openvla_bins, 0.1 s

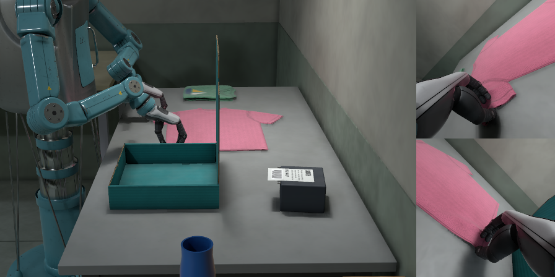R -117 19 1850, 9 93 35, 100 -9 -3, 20, tips 15 30 124, 21 65 125, 4 66 125. L -193 -82 2121, 7 92 38, -90 22 -38, 23, tips 15 -28 124, 21 -65 125, 4 -65 125. Base. Camera 681, -1 -94 -35

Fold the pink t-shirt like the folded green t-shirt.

128 128 128 128 128 128 0 128 132 126 128 126 127 128 127 128 128 128 128 128 128 128 3 128 122 126 128 132 127 128 130 127 128 128 128
